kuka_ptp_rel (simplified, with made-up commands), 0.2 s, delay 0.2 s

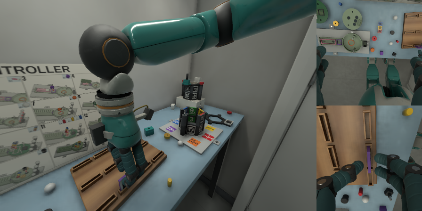R joints 84 54 -85 122 78 -75 -100, 352 -122 68, 0 1 -100, -99 -13 0, 16, tips 0 -18 146, 12 16 147, -12 16 146. L joints 121 64 -89 107 -64 86 -24, 415 143 322, 0 0 -100, 0 -100 0, 126, tips 0 75 145, 12 -74 147, -12 -74 147. Torso joints 476. Base. Head -42 21. Camera 177 -62 289, 69 -63 -36, -67 -74 0

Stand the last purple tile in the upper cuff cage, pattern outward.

R: PTP_REL {A1 -0.02, A2 -0.02, A3 -0.01, A4 -0.07, A5 -0.01, A6 0.02, A7 -0.05}
R: GRIP(14.5)
R: SET_thumb({thumb_x 0.0, thumb_y 2.5, thumb_z 0.0})
R: SET_index({index_x 0.0, index_y -1.5, index_z 0.0})
R: SET_middle({middle_x 0.0, middle_y -1.5, middle_z 0.0})
